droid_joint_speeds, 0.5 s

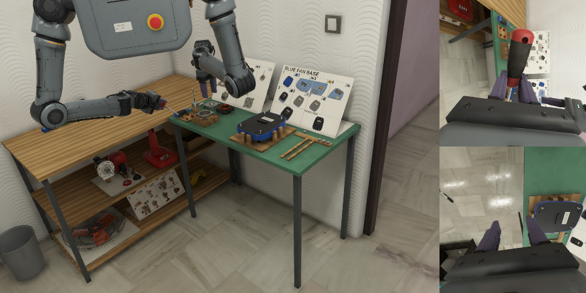R joints -6 13 -20 113 35 -106 124, 365 -219 299, -1 -1 -100, 68 -73 0, 55. L joints -14 23 -48 106 16 -21 -107, 376 9 276, 74 -46 -49, 15 -60 79, 27. Torso joints 746. Base. Camera -1214 -107 933, 86 -7 -51, -14 -98 -11

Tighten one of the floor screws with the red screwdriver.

[0.06, -0.03, -0.07, -0.01, -0.12, -0.03, -0.17, 0.42, 0.45, -0.37, -0.55, -0.80, 0.45, 0.82, -1.36, 1.00, 0.000, 0.000, 0.000, 0.000]
